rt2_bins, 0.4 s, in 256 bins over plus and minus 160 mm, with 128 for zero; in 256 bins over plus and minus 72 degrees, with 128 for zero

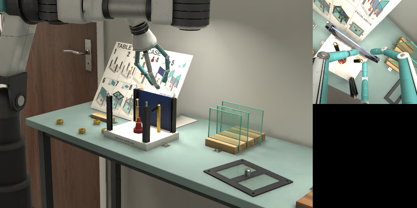R 382 -357 199, 36 -16 -92, -20 -98 9, 32, tips 0 -23 200, 19 11 200, -20 11 200. Base. Camera -1219 -1059 637, 88 39 -28, 41 -91 1

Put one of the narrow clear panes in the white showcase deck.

0 128 126 127 128 128 128 208 128 128 128 128 128 128 128 128 128 101 107 107
